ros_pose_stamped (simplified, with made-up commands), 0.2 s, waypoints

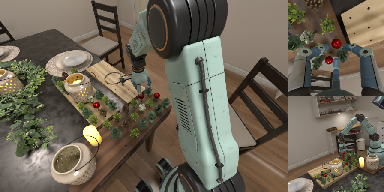R 422 -170 129, -3 -7 -100, 64 -76 3, 45, tips 0 -31 146, 26 15 146, -26 15 146. Base. Head -42 50. Camera 35 158 676, 48 -43 -76, -67 -74 0
pose: {position: {x: 0.4218, y: -0.1700, z: 0.1285}, orientation: {x: 0.939, y: 0.342, z: -0.026, w: 0.027}}
gripper: {position: 0.0450}
thumb: {thumb_x: 0.0000, thumb_y: -0.0307, thumb_z: 0.1464}
index: {index_x: 0.0263, index_y: 0.0151, index_z: 0.1459}
middle: {middle_x: -0.0262, middle_y: 0.0155, middle_z: 0.1460}
base: {forward: 0.0000, left: 0.0000, turn_left: 0.000}
head: {pan: -0.734, tilt: 0.870}

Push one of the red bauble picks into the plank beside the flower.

pose: {position: {x: 0.4247, y: -0.1699, z: 0.1105}, orientation: {x: 0.939, y: 0.342, z: -0.026, w: 0.027}}
thumb: {thumb_x: 0.0000, thumb_y: -0.0308, thumb_z: 0.1464}
index: {index_x: 0.0265, index_y: 0.0150, index_z: 0.1459}
middle: {middle_x: -0.0264, middle_y: 0.0154, middle_z: 0.1460}
base: {forward: -0.0001, left: 0.0002, turn_left: 0.000}
